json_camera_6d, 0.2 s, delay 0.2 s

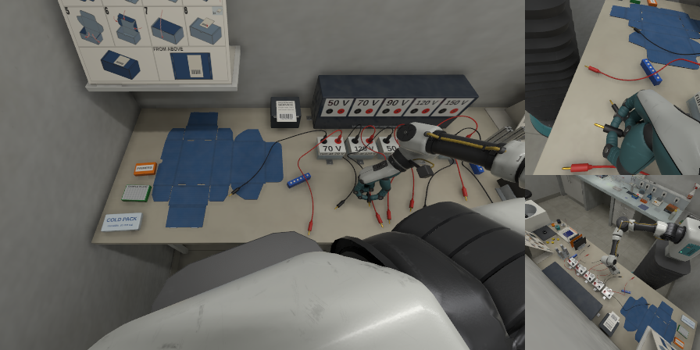R 337 80 699, 8 84 54, -96 -8 26, 0, tips 18 38 106, 19 57 108, 6 45 63, -10 41 57, -22 41 51. Base. Head -20 60. Camera 714, 0 -49 -87
{"arm": {"position": [0.337, 0.080, 0.699], "rotation": [-0.265, 0.543, -0.797, -0.961, -0.083, 0.263], "gripper": 0.000, "thumb": [0.018, 0.038, 0.106], "index": [0.019, 0.057, 0.108], "middle": [0.006, 0.045, 0.063], "ring": [-0.010, 0.041, 0.057], "little": [-0.022, 0.041, 0.051]}, "base": [0.000, 0.000, 0.000], "head": [-0.350, 1.051]}

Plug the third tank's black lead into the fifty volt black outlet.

{"arm": {"position": [0.309, 0.069, 0.667], "rotation": [-0.365, 0.604, -0.708, -0.841, 0.113, 0.530], "gripper": 0.000, "thumb": [0.022, 0.063, 0.087], "index": [0.025, 0.031, 0.088], "middle": [0.006, 0.045, 0.062], "ring": [-0.010, 0.043, 0.056], "little": [-0.022, 0.043, 0.050]}, "base": [0.000, 0.000, 0.000], "head": [-0.350, 1.051]}
